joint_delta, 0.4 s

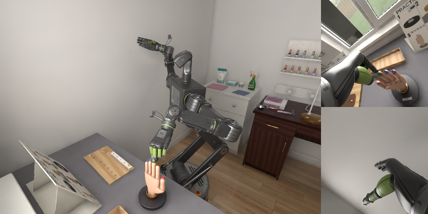R joints 28 112 51 136 -114 80 -19, 273 -279 673, 88 39 27, 37 -92 13, 96, tips 15 -12 123, 21 106 124, 4 106 125, -13 107 122, -28 104 102. L joints 106 99 -87 117 -127 85 -120, 389 554 249, 14 15 -98, -68 -70 -21, 0, tips 13 -39 124, 17 -52 126, 7 -45 63, -10 -43 56, -22 -42 51. Torso joints 353. Base. Camera 535 1161 789, -25 -87 -42, -96 27 1

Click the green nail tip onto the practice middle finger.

L500500499500500500500507t501505500i498489500m500501507r500502506l500502505 B500500500
